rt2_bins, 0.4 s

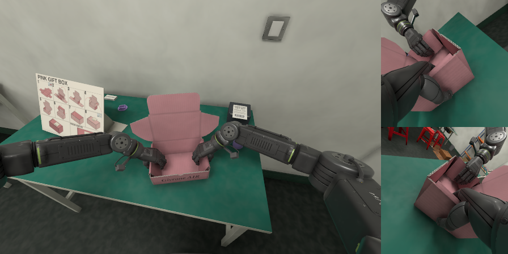R 481 -55 32, 1 0 -100, -13 99 0, 26, tips 13 25 103, 18 63 105, 3 63 105, -10 63 102, -23 59 92. L 454 153 30, 1 0 -100, -13 99 0, 27, tips 13 -25 103, 17 -65 105, 3 -65 104, -11 -64 102, -23 -61 92. Base. Camera 130 1 603, 70 0 -71, 0 -100 0

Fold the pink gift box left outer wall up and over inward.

0 128 128 124 128 128 128 215 128 126 128 128 130 129 128 129 128 128 129 128 128 129 128 128 128 124 128 128 128 209 128 130 129 128 126 128 128 127 129 128 127 128 128 128 128 128 128 128
